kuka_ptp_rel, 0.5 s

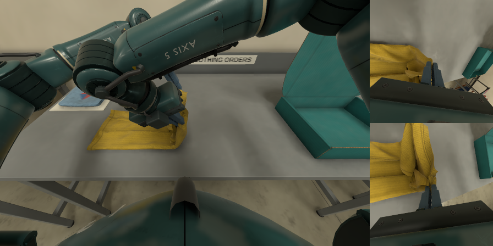R joints 125 -7 -103 100 -75 100 92, 363 17 135, 36 -46 -81, 0 -87 49, 4. L joints 94 23 -77 72 -72 84 -130, 541 27 138, -3 -47 -88, 0 -88 47, 4. Torso joints 290. Base. Head 0 45. Camera 111 -1 380, 71 0 -71, 0 -100 0

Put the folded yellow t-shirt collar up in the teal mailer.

R: PTP_REL {A1 0.01, A2 0.16, A3 0.00, A4 0.17, A5 -0.02, A6 -0.05, A7 0.04}
R: GRIP(2.4)
L: PTP_REL {A1 0.04, A2 -0.13, A3 -0.03, A4 -0.08, A5 -0.03, A6 0.01, A7 0.05}
L: GRIP(2.3)
SET_base({forward 0.0, left 48.2, turn_left -0.09})
